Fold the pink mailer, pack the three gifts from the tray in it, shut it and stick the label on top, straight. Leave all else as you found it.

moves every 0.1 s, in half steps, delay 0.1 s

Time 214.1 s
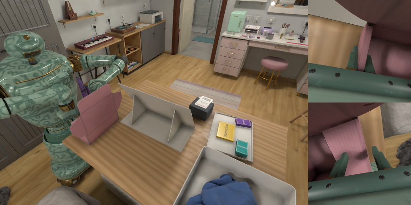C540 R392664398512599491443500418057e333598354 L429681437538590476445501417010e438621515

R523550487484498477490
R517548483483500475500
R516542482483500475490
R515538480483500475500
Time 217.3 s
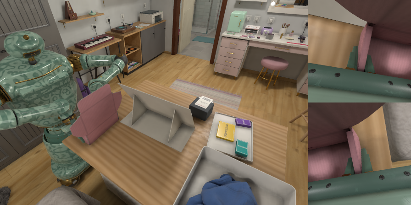C540 R398682390537589475445500416010e335606352 L429681437538590476445501417010e438621515

hold
R503514498496500495504 L500510500498502494504
R502500499 L500500500
R500486500 L498488501
R496472501 L494474502
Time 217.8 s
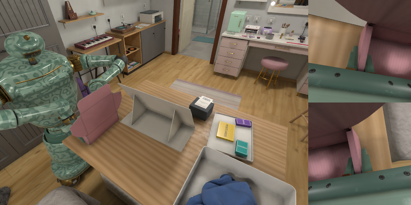C540 R398682390538589475445500416009e334605352 L429681437538589476445501417009e438621515

R475466494 L475466494
R453468483501502502500 L453470483
R438474468501502502500 L440476466503504500500
R431480455501504502500 L433482454
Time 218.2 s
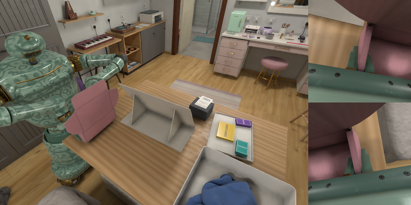C540 R392675388539588474445500416009e326600348 L423675435540588475445501417009e438615508

R429488447 L432492444
R430496441500504500500 L434500437500506500500
R433500436500504503500 L439502433
R438498435500504503500 L442502431502506499500
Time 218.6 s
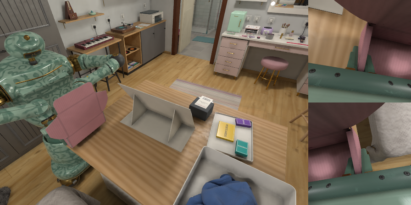C540 R379673378539588474443500418009e312600342 L411673425539589474443501418009e435612493

R447498443 L451502439502506499500
R459500456500504500500 L464502452
R478500476 L482502474500504497500
R494498492
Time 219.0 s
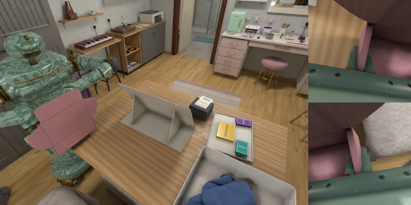C540 R367674366538588473441500419009e293602338 L400673411538589474441501419009e429611476

L500500500
hold
hold
L498500501 B500503500
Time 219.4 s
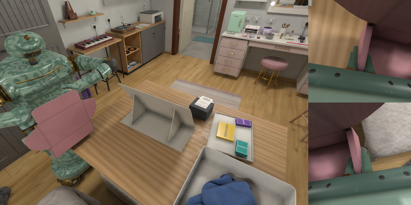C540 R367673365538588472441500419009e292602338 L400673411538589473441501419009e429611476

B500509499
B499516499
B499522499
B498528499
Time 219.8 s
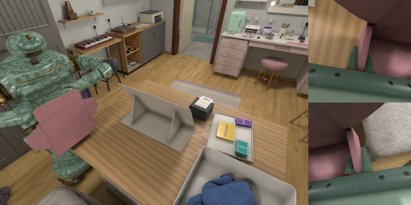C540 R369674368538588472441500419009e294602340 L402673413538589473441501419009e431611478

B498534498
B498540497
B498545497
B497551497
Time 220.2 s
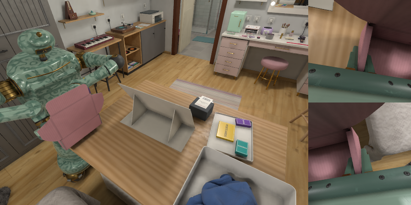C540 R377674381538588472441500419009e303602356 L410673426538589473441501420009e441611493

B497555497
B497559497
R500498500 B497562496
B497566496
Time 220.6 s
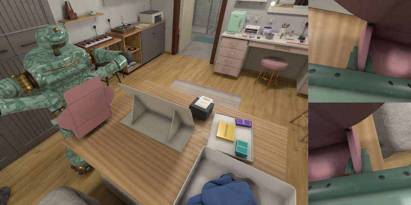C540 R387673397538588472440500420009e312602371 L421673442538589473440501420009e451611507

B497568496
B496570496
B496572496
B496573496
